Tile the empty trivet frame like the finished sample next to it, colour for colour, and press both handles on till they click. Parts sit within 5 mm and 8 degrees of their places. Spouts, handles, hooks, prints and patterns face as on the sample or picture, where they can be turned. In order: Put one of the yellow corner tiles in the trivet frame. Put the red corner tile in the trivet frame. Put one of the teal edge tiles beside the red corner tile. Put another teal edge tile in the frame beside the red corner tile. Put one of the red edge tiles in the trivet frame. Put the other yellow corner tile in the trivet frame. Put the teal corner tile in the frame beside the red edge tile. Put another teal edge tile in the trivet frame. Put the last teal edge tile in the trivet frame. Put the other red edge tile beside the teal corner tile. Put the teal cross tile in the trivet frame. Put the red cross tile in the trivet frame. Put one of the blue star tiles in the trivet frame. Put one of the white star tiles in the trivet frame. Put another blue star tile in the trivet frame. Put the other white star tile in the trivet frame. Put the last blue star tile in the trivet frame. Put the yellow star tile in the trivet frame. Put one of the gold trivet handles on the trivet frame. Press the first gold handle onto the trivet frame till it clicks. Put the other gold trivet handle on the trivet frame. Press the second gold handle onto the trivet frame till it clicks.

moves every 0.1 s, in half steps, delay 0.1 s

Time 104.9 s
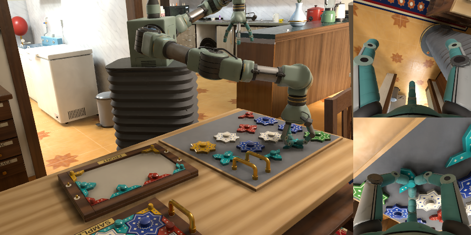C520 R597625502500600500409500541015t500484631i512507631m486508631e528554515 L578555680500600500485500401142t500582647i571459647m429459647e549509744

R485466500
R467442499
R433434495
R395442490500502500500
R360460488502504501500
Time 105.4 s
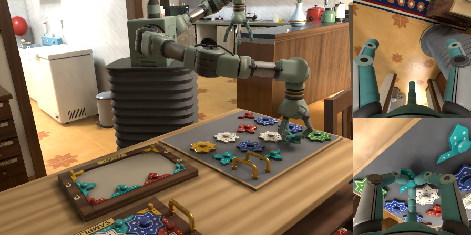C520 R591617501500600500409501541015t500484632i512507631m486509632e517548506 L578555680500600500485500401142t500582647i571459647m429459647e549509744

R336478485502506501500
R323488484
R317494484500504500500
R317496484500504500500i495496497m507494495
R317496484502506501500
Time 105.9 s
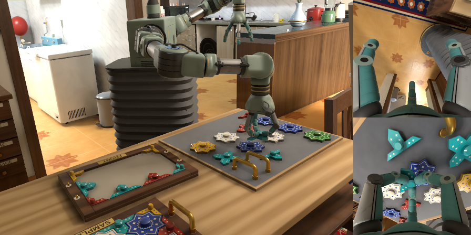C520 R558614497501600500410501544015t500484632i512507631m486508631e484545491 L577555680500600500485500401142t500582647i571459647m429459647e549509744

R317496484
R317496484501506502500
R319496484
R319496484499504502500
R319496484500504500500e341452539
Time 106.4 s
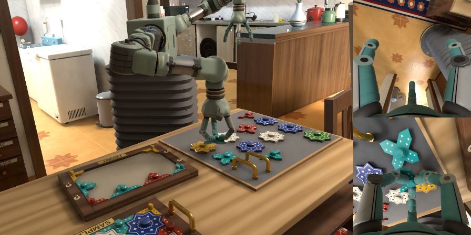C520 R521614493500600500412500547015t500484632i513506631m487508631e449537491 L577555680500600500485500401142t500582647i571459647m429459647e549509744

R319496484500506500500e343454552
R319496484e348458564
R319496486502506501500e353458576
R319498484e365458583
R321502485502506501500t500506497m506493496e378460589
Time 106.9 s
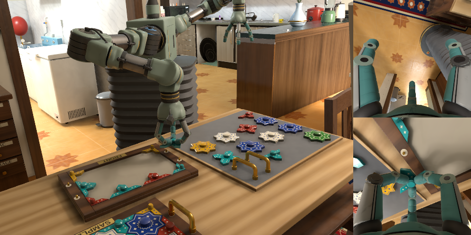C520 R485614490501600500414501550015t500484632i513506631m487508631e417528504 L577555680500600500485500401142t500582647i571459647m429459647e549509743

R333508486e395470586
R362518488e424486567
R400526492
R443526496
R473522498
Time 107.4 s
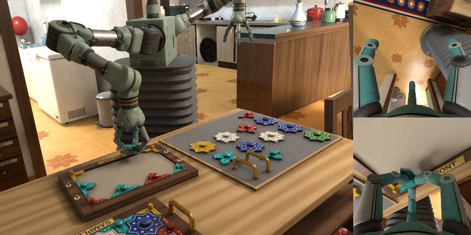C520 R456617487501600501415500552015t500484632i513506631m486508632e402525517 L577555680500600500485500401142t500582647i571459647m429459647e549509743

hold
hold
R499500502
hold
hold
hold
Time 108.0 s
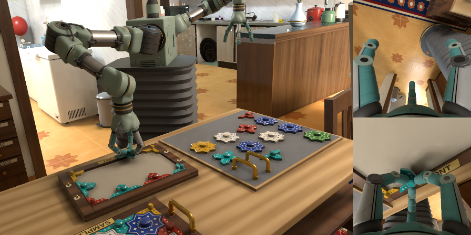C520 R454620487500600501415500552015t500484632i513506631m486507632e402525517 L577555680500600500485500401142t500582647i571459647m429459647e549509743

hold
hold
hold
R501498502t500506496i495498498m507493495
hold
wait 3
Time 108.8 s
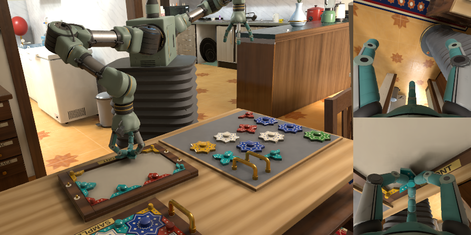C520 R455620487500600501415500552015t500484632i512507632m486507632e402525517 L577555680500600500485500401142t500582647i571459647m429459647e549509743

hold
R498496501
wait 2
Ri496497497m507493494
hold
R498498499498502499500
R497500497498504499500
R497506497
R498512499500504500500
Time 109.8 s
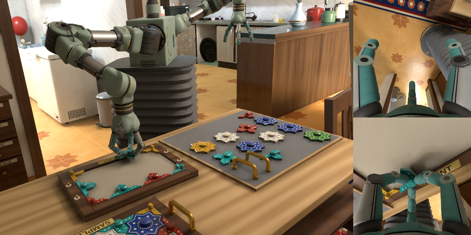C520 R454621486500600500415500553015t500484632i513506632m486507632e402526517 L577555680500600500485500401142t500582647i571459647m429459647e549509743

R496514505
R496512507t500505497i497498498m505495496
R495508509t500502499i499499499m502498499
R496504507t500499500i501500500m499500500
Rt500498500i502501500m498501500
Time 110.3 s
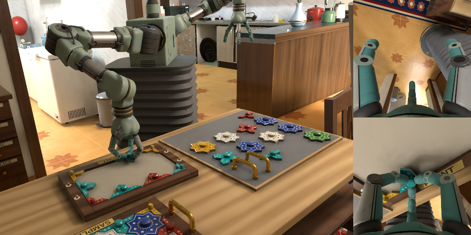C520 R454623487500600500416500554017t500483632i513507632m485508632e402527517 L577555680500600500485500401142t500582647i571459647m429459647e549509743

Rt500497500i503502500m497501500
Rt500497500i503502500m497501500
Rt500497500m498501500
hold
hold
R498488501i501501500
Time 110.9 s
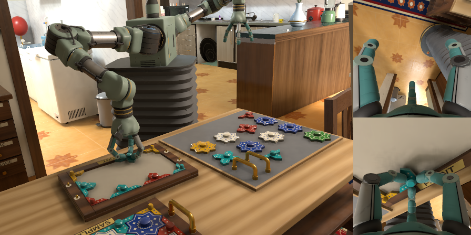C520 R454624487500600500416500554024t500478632i517509632m482509632e402527517 L577555680500600500485500401142t500582647i571459647m429459647e549509743

R501474502m500501500
R516446501i501502500
R539424501t500498500i503502500m498502500e514470494
R586424498e541482466
R632438497t500499500e576502435
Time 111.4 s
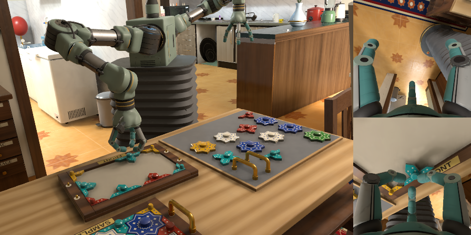C520 R459614487500600500416500554029t500477632i519511632m481511632e404523516 L577555680500600500485500401142t500582647i571459647m429459647e549509743

R668462495e610520409
R685480494e638534401
R691492496e653546405
R693496496e662552416
R692496498e666558430
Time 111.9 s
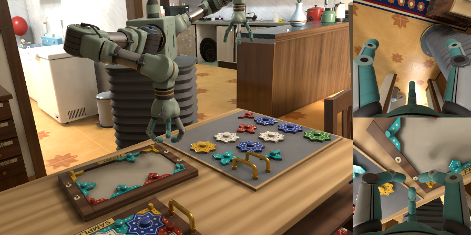C520 R496609485500600500416500554030t500477632i520511632m480511632e430529498 L578555680500600500485500401142t500582647i571459647m429459647e549509743

R692496498e673562444
R692496498
R693496496
R693498496
R691498496
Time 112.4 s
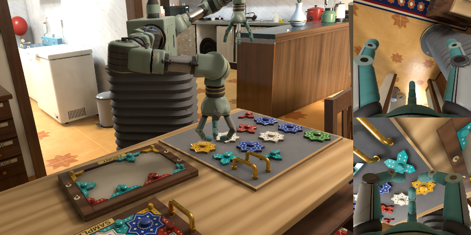C520 R535609483500600501416500554030t500477632i520511632m480511632e465541490 L578555680500600500485500401142t500582647i571459647m429459647e549509744

R690502498
R682506499
R652522501
R613536500
R563536500
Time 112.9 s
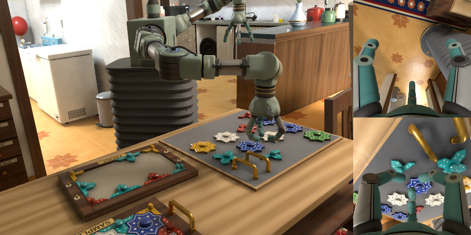C520 R569613483500600501416499554030t500477632i520511632m480511632e500549497 L578555680500600500485500401142t500582647i571459647m429459647e549509744

R527526500
R506512500
hold
hold
hold
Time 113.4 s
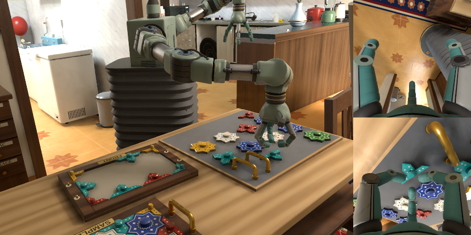C520 R573616482500600500416500554030t500477632i520511632m480511632e504551499 L577555680500600500485500401142t500582647i571459647m429459647e549509744

hold
R499514502
R498530501
R499544502
R499544502t500505500i497499500m503498500
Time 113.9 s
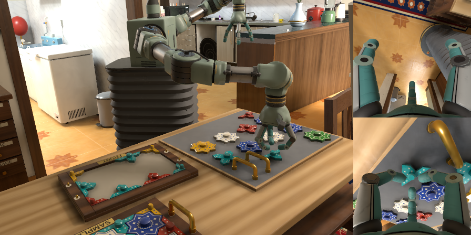C520 R573621482500600500416500554030t500477632i520511632m480511632e505553499 L577555680500600500485500401142t500582647i571459647m429459647e549509744

R499536502t500506500i491496500m504498500
R497522503i496498500m504498500
R497510503t500504500i496498500m504498500
Ri501500500m504498500
R498504501t500503501m501499501
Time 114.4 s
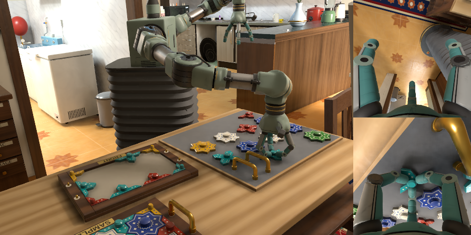C520 R573625483501600500416500554018t500484632i514508632m485509632e505555500 L577555680500600500485500401142t500582647i571459647m429459647e549509744

Rt500500499i498499499m502499499
Rt500502498i494497497m505497497
Rt500504497i491495495m508495495
hold
Ri493496496m507496496
R498496501
R498488501
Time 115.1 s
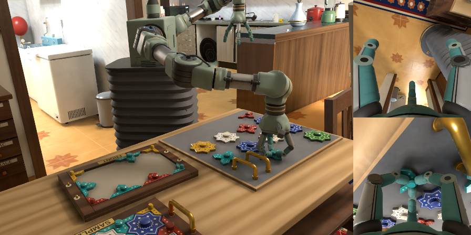C520 R573625483500600500416500554015t500484631i513507631m486508631e505556500 L577555680500600500485500401142t500582647i571459647m429459647e549509744

R489466501
R477436500
R442420498
R397422495
R357442491
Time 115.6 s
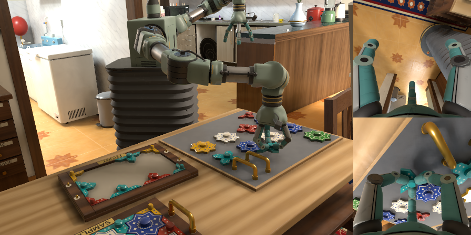C520 R566615482500600500416500554015t500484631i513507631m486508631e496550495 L578555680500600500485500401142t500582647i571459647m429459647e549509744

R333464488
R320484489
R318492488
R317494490
R317494490
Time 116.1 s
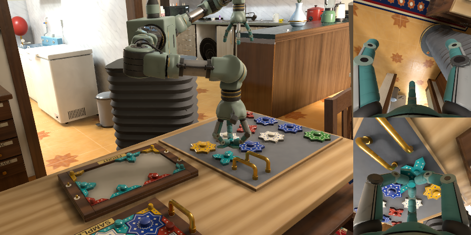C520 R532611479501600500416501554015t500484631i513507631m486508631e462541490 L577555680500600500485500401142t500582647i571459647m429459647e549509744

R315494490e347440524
R315496490e349442537
R315496490e359450546
R317498490e365450556
R317496490e375452563
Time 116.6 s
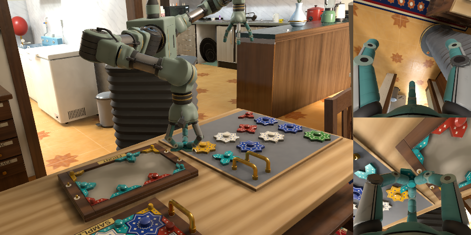C520 R495611476500600500416500554015t500484631i513507631m486508631e431529497 L577555680500600500485500401142t500582647i571459647m429459647e549509744

R317498490e384454570
R317496490499500502500e391464574
R316496488e398470578
R318500488e408480577
R320508489m506495496e420486574
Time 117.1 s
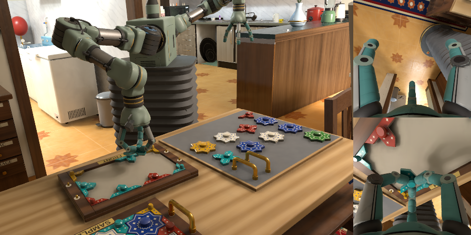C520 R458611473500600500416500554015t500484631i513507631m486508631e408521513 L577555680500600500485500401142t500582647i571459647m429459647e549509743

R342522491e436500560
R377538493e457516540
R421546498
R459538498
R483524501
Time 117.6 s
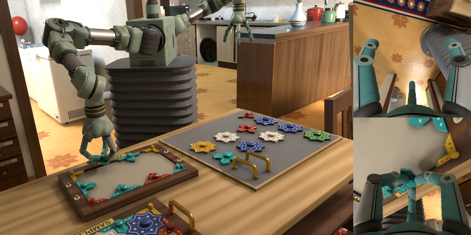C520 R435618472500600500416500554015t500484631i513507631m486508631e399523521 L577555680500600500485500401142t500582647i571459647m429459647e549509743

R496512501
hold
hold
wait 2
R498498501
R498500499500502500500
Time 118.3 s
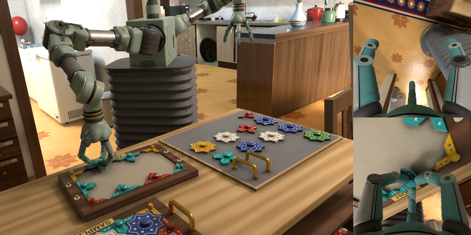C520 R434620472500600500416500554015t500484631i513507631m486508631e399525520 L577555680500600500485500401142t500582647i571459647m429459647e549509743

R498504499
R498510501
R496512505
R494512507t500503498i495497497m505497497
R494508507t500501499i498499499m502499499
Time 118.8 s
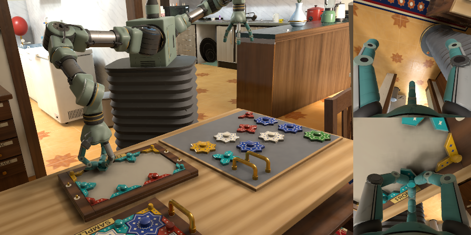C520 R434623472499600500416500555015t500484631i513507631m486508631e399526520 L577555680500600500485500401142t500582647i571459647m429459647e549509743

R496504507t500499500i501500500m499500500
Rt500498500i502501500m498501500
Rt500497500i503502500m497502500
hold
Rt500498500i502502500m499501500
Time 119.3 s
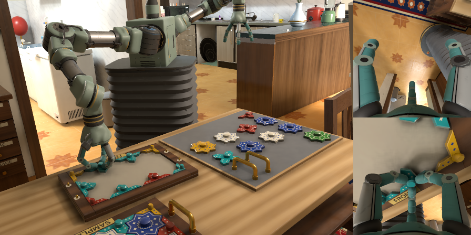C520 R433624472500600500416500555022t500480632i516509631m483510632e399526520 L577555680500600500485500401142t500582647i571459647m429459647e549509743

R498498501i502502501m499501501
Rt500499501
R498492501t500499501i502501501m499501501
R499482502
R511466505
R534448512
R572444525500498500500t500497500i502501500m498501500e515468492
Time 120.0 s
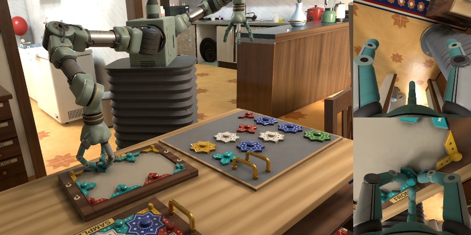C520 R434621472500600500416500555026t500479632i518510632m482511632e399524521 L577555680500600500485500401142t500582647i571459647m429459647e549509743

R617454541500496500500e528480475
R649470554500494500500t500498500e547494455
R665484563e562508439
R669494571500494500500e572516432
R669496577501494498500e588526426
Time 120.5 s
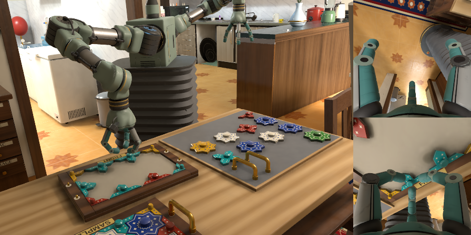C520 R460614481499600500415499553030t500477632i520511632m480511633e408522512 L578555680500600500485500401142t500582647i571459647m429459647e549509743

R667498585501494498500e602534424
R663496590e614540425
R660496595501496498500e623546428
R657498598501494498500e639554432
R653498603
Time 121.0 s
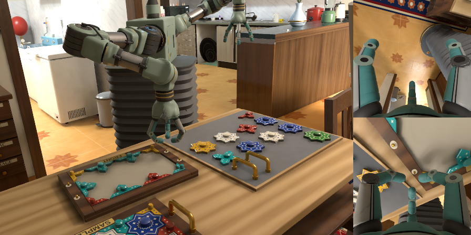C520 R493614498499600500413499549030t500476632i520511632m480512633e431530497 L577555680500600500485500401142t500582647i571459647m429459647e549509743

R651496609500494500500
R645496616500494500500
R642496621
R638496626501494498500
R634496631e695554511
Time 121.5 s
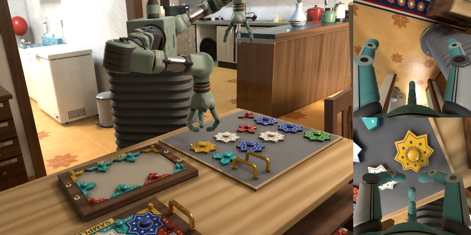C520 R524614520499600500411499546030t500476632i520511632m480512633e466543490 L578555680500600500485500401142t500582647i571459647m429459647e549509743

R629496636499494498500e699548531
R623496641
R618496645500494500500
R615498648500494500500
R608498651501494498500
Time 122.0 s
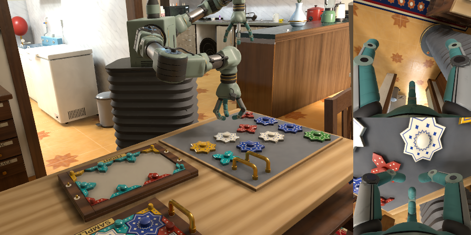C520 R550614548499600500410500543030t500476632i520511632m480512633e505552499 L578555680500600500485500401142t500582647i571459647m429459647e549509744

R603498653501494498500
R589502643
R573508621
R549510587
R527510550
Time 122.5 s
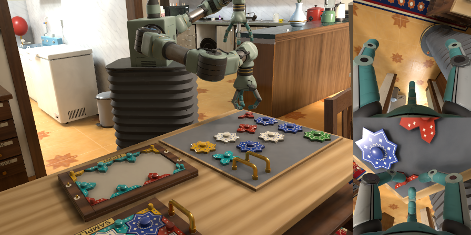C520 R569615576499600500408500540030t500476632i520511632m480512633e531556519 L578555681500600500485500401142t500582647i571459647m429459647e549509744

R510508522
R501506504
hold
hold
hold
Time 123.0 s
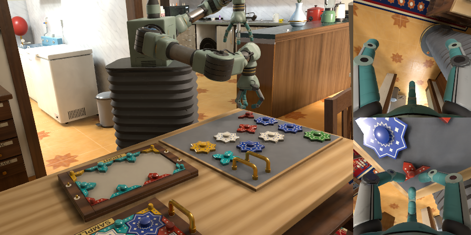C520 R571617580500600500408500540031t500476632i520511632m480512633e533557521 L577555681500600500485500401142t500582647i571459647m429459647e549509744

hold
hold
hold
R497498497
hold
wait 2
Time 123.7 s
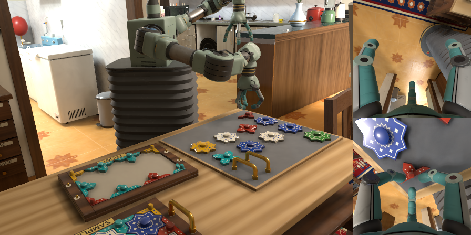C520 R571617580500600500408500540031t500476632i520511632m480512633e533557521 L578555681500600500485500401142t500582647i571459647m429459647e549509744

hold
R498514499
R498528499
R498542499
R498542499t500505500i497498500m504498500
R498534499t500506500i496498500
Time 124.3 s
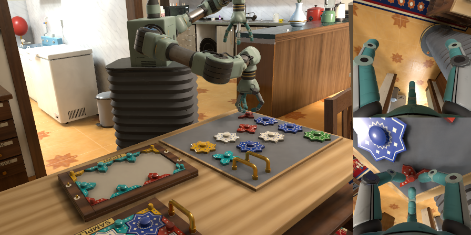C520 R571622580500600500408500540029t500478632i520511632m481511633e532560521 L578555681500600500485500401142t500582647i571459647m429459647e549509744

R498522499i496498500m504498500
R498512499t500504500i496498500m504497500
Rt500503500i496498500m504497500
Rt500498500i496498500m499500500
Rt500500499i499499499m502499499
